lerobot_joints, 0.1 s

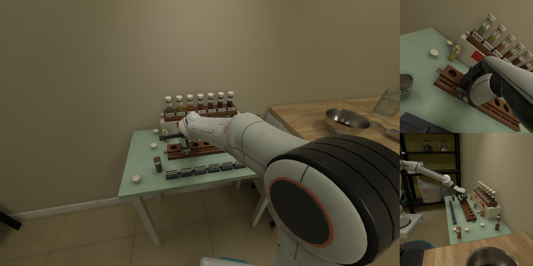R joints -32 8 112 -30 26 27, 590 316 54, 7 3 -100, 95 31 7, 19, tips 21 47 177, 33 89 178, 9 85 178, -14 57 90, -31 57 80. Torso joints 355. Base. Head 7 38. Camera 26 169 614, 78 10 -62, 13 -99 0
{"j1.pos": -32.0, "j2.pos": 7.6, "j3.pos": 111.6, "j4.pos": -30.4, "j5.pos": 25.5, "j6.pos": 26.9, "grip.pos": 14, "thumb_x.pos": 20.8, "thumb_y.pos": 47.4, "thumb_z.pos": 176.8, "index_x.pos": 33.3, "index_y.pos": 89.3, "index_z.pos": 178.1, "middle_x.pos": 8.9, "middle_y.pos": 85.4, "middle_z.pos": 177.9, "ring_x.pos": -14.2, "ring_y.pos": 57.2, "ring_z.pos": 90.0, "little_x.pos": -31.1, "little_y.pos": 56.6, "little_z.pos": 80.3, "t1.pos": 355.3, "forward.pos": 0.0, "left.pos": 0.0, "turn_left.pos": 0.0, "pan.pos": 7.5, "tilt.pos": 38.3}

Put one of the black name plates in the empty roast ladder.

{"j1.pos": -31.7, "j2.pos": 5.8, "j3.pos": 110.0, "j4.pos": -27.5, "j5.pos": 29.4, "j6.pos": 21.6, "grip.pos": 14, "thumb_x.pos": 20.9, "thumb_y.pos": 46.9, "thumb_z.pos": 176.9, "index_x.pos": 33.8, "index_y.pos": 87.2, "index_z.pos": 178.1, "middle_x.pos": 9.0, "middle_y.pos": 86.7, "middle_z.pos": 178.5, "ring_x.pos": -14.2, "ring_y.pos": 57.2, "ring_z.pos": 92.8, "little_x.pos": -30.1, "little_y.pos": 56.6, "little_z.pos": 82.2, "t1.pos": 355.3, "forward.pos": 0.0, "left.pos": -0.1, "turn_left.pos": 0.0, "pan.pos": 7.5, "tilt.pos": 38.3}
